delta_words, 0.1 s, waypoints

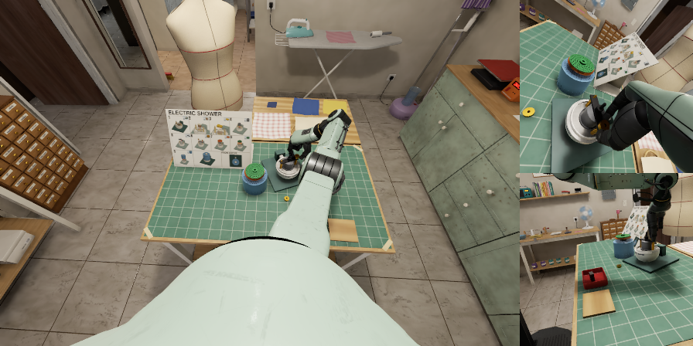R 178 746 636, 0 100 -1, -93 0 38, 10, tips 20 35 148, 21 77 150, 8 52 89, -13 49 80. Camera 1750, 0 81 58, 100 0 0

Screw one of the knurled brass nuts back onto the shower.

R right 0 cw 4 close 2t501503499i501495499m500500500r500500498
